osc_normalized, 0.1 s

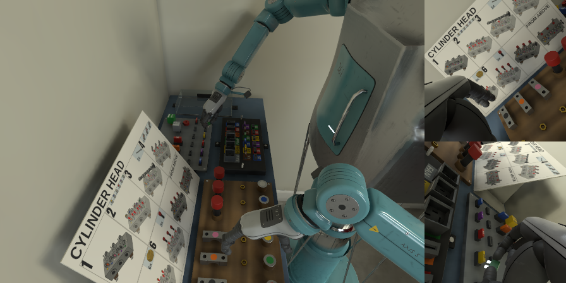R 458 -267 44, 25 -1 -97, 52 84 13, 6, tips 19 31 107, 18 61 109, 6 44 67. L 306 274 147, -3 0 -100, -100 0 3, 96, tips 15 12 123, 21 -106 124, 4 -106 125. Base. Camera 374 547 647, 6 -76 -64, -100 -8 0

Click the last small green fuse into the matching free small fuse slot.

[0.046, 0.020, -0.001, -0.035, -0.065, 0.116, 0.95, 0.000, 0.000, 0.000, 0.000, 0.000, 0.000, 0.000, 0.000, 0.000, 0.000, 0.000, 0.000, 0.000, 0.000, 0.000, -1.00, 0.000, 0.000, 0.000, 0.000, 0.000, 0.000, 0.000, 0.000, 0.000, 0.000, 0.000, 0.000]
